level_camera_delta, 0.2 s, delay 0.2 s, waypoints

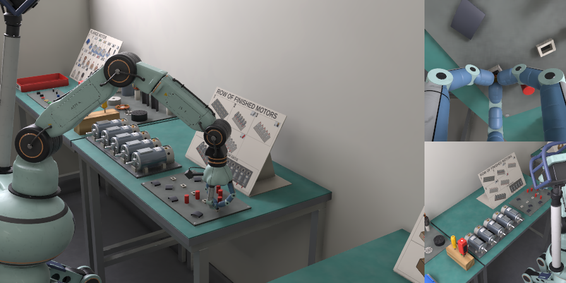R 20 900 1742, 0 100 1, 45 -1 89, 6, tips 0 -11 133, 10 6 133, -9 5 134. Base. Camera 1722, 0 36 93, 100 0 0

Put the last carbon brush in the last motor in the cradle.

R500485500500501500494t500502498i498499497m503498496 B500500500
